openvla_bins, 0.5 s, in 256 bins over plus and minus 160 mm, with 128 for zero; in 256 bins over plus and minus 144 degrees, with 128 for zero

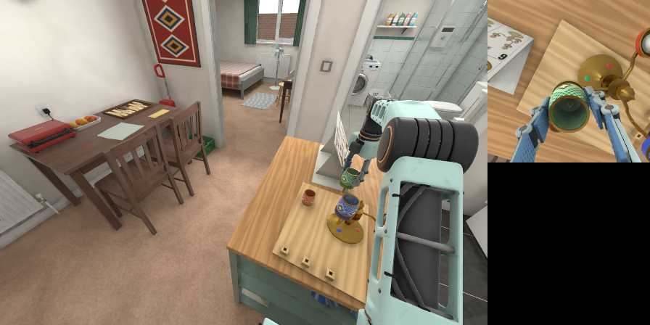R 437 58 720, 2 80 60, 25 57 -78, 56. Base. Camera 1509, 0 -78 -63

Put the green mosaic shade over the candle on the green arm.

128 129 128 128 128 128 135 128 128 128
